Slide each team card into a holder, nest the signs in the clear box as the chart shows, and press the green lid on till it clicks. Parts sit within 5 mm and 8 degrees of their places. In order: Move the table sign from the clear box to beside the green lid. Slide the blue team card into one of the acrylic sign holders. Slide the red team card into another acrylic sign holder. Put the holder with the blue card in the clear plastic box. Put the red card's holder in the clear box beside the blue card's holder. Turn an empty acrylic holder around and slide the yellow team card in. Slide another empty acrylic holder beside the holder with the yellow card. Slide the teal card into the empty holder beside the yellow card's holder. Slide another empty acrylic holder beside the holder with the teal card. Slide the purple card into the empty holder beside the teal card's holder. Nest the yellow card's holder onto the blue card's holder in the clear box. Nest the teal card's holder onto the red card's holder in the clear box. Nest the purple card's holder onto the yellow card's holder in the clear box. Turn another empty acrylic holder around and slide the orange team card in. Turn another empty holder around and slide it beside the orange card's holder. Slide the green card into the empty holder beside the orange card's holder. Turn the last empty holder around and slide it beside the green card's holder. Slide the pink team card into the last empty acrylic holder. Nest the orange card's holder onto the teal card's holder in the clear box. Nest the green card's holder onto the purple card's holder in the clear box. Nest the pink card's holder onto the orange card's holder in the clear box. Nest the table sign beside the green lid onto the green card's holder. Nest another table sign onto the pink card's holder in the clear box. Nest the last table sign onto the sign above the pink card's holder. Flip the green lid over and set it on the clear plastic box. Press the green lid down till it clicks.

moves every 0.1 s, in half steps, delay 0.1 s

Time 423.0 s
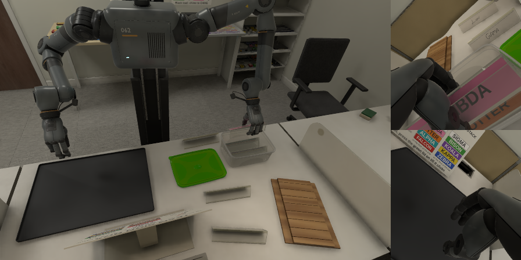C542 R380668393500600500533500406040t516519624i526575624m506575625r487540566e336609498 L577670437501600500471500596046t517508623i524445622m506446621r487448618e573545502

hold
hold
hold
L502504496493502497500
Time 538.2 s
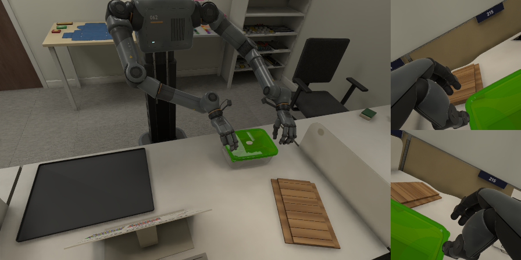C542 R552668413533590470522462410041t517518623i526576624m506575625r487540567e444618464 L606668426486590459479537590042t517482624i526424625m506424624r485424621e581611550

R504522509 L485520508
R502516501 L497516503
R500512500 L500514500
R500510500 L500512500
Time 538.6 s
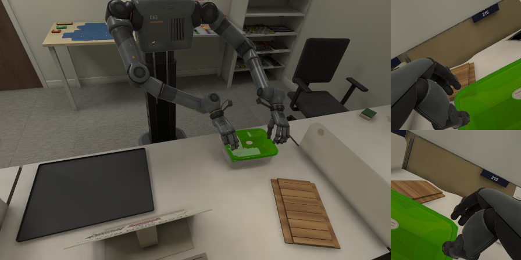C542 R553672415532590470522463410041t517518623i526576624m506575625r487540567e445619465 L603672428485590459479537590042t517482624i526424625m506424624r485424621e580612551

R500510500 L500510500
R500512500 L500512500
R501512498
Rt499496501
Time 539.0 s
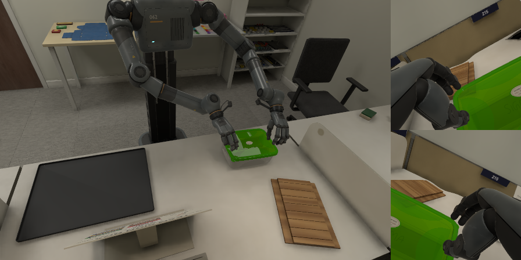C542 R553673416533590471522462410038t517521623i526576624m506575625r487540567e446619466 L603673428485590459479538590040t517481624i526424625m506424624r485424621e580613550

hold
Rt500494501 Lt499503500
R499506496t500491501i500502500m500503500 L501506498t499506500i500498500m500498500r500498500
R497484495t500484500i501508500m500508499 L502482499t499513500i501492500m500492500r499492500
R494458500t500476499i501513500m500513499 L505454504t499521499i501487500m500487500r499487500
R486432513502500501500t500478499i502516500m500516500e470490475 L505430518502500501500t499526498i502484500m500484500r499484500
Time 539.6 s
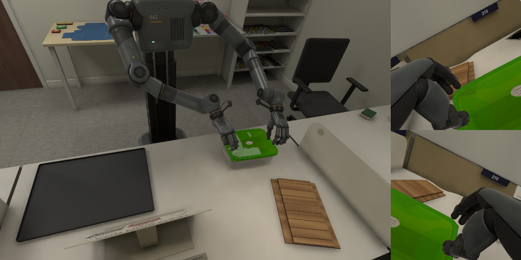C542 R552671415532590471522463410054t517511624i527581625m506581624r487540567e443619464 L604671428485590460479537591053t517489624i527419625m506419625r484419621e581611552

R478424527506500502500t500485499i501513500m500517500e466490474 L503424536506500502500t500518499i501485500m500483500r499486500
R469434545510500503500t500490499i501513500m500517500e464498482 L500432554510500503500t501512499i501484499m500483500r498483500
R463448560515500504500t500493499i501510500m500512500e461506491 L502448569513500504500m500488500
R460460568517500505500m500507500e463510498 L502460575517502507500i501494499
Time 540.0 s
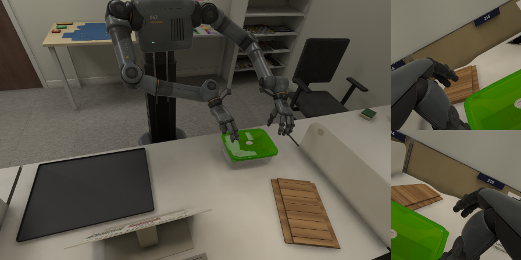C542 R547656423531592476523468408095t517490622i529601625m506603625r487540567e435619460 L605656438484592465478532592096t517512622i529397624m506397625r482397621e585602564

R460464570517500505500i500504499e468512502 L502464577519502507500r500498500
R462470562517500507500 L499468570517500505500
R470474550513500506500 L499474558513500504500
R484486529508500502500 L500486531
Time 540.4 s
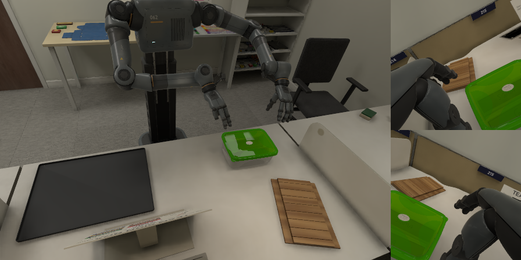C542 R539649437529595487523480405096t517487622i529606624m506607625r487540567e430621461 L605649454481595476477520595096t517513622i529395624m506393625r482393621e588589575

R495496511504500501500 L499496510
R500502500 L500502500
hold
hold
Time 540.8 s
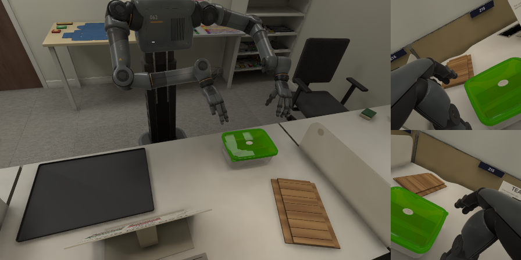C542 R538648439528595490524483404096t517487622i529606623m506607625r487540567e429621461 L605648456480595478477518596096t517513622i529395624m506393625r482393621e588587576

hold
L499500502
R498498501
hold
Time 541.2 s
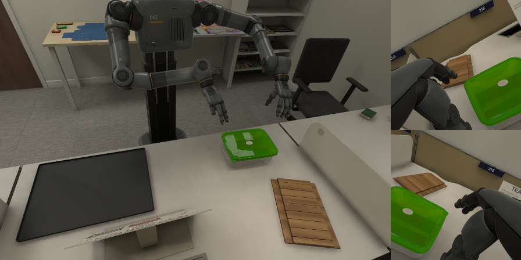C542 R538648440528595490524483404096t517487622i529606623m506607625r487540567e429621461 L605648457480595478478518596096t517513622i529395624m506393625r482393621e588587576

R500500500
hold
R500500500
hold
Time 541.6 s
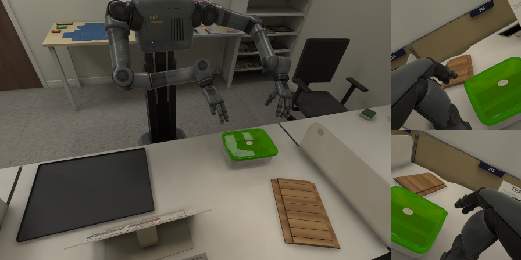C542 R538648440528595490524483404096t517487622i529606623m506607625r487540567e429621461 L605648457480595478478518596096t517513622i529395624m506393625r482393621e588587576

hold
hold
hold
hold
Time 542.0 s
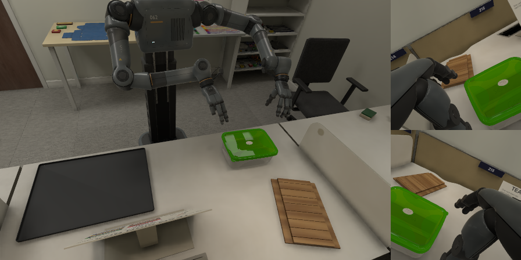C542 R538648440528595490524483404096t517487622i529606623m506607625r487540567e429621461 L605648457480595478478518596096t517513622i529395624m506393625r482393621e588587576

hold
hold
hold
hold
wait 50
done
